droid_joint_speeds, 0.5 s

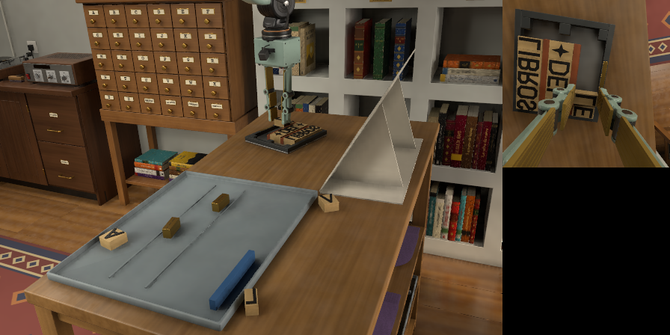R joints 32 68 53 0 59 166, 912 -559 60, 0 0 -100, 32 95 0, 41. Torso joints 221. Camera -442 -1117 533, 82 40 -41, 42 -91 -6

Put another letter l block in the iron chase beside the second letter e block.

[0.00, 0.04, -0.06, 0.00, 0.01, 0.01, 0.79, 0.000]
